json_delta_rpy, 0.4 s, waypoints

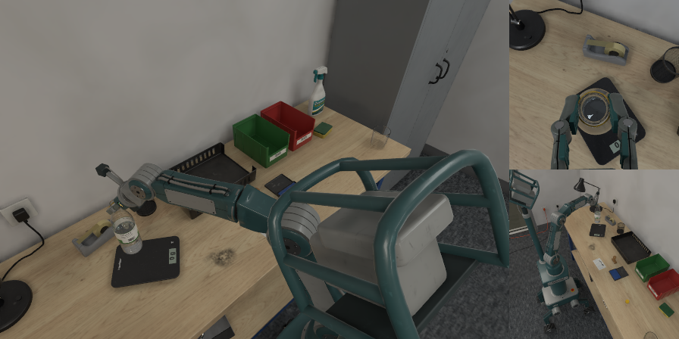R 604 298 313, 62 33 -71, 46 -89 0, 26. Base. Camera -91 416 996, 54 -50 -68, -68 -73 0

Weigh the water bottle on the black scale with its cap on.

{"arm": {"position": {"x": 1.2, "y": -9.4, "z": -60.6}, "rotation": {"roll": -0.1, "pitch": 0.0, "yaw": -1.3}, "grip": 0.01}, "base": {"forward": 0.0, "left": 0.8, "turn_left": 0.0}}
